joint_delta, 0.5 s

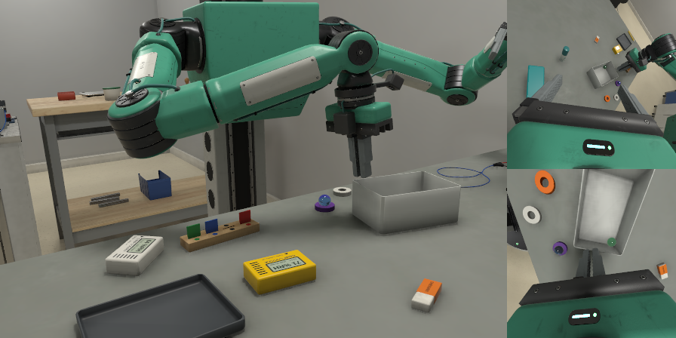R joints 69 20 -67 99 -107 100 -31, 565 -15 100, 2 11 -99, 97 23 5, 6. L joints 46 58 -18 100 -75 81 -7, 610 334 271, 33 -74 -59, -69 -62 39, 110. Torso joints 576. Camera 1173 -494 312, -89 38 -26, 41 91 -4

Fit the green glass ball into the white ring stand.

R593437380409466504572494 L501500500501500500501500
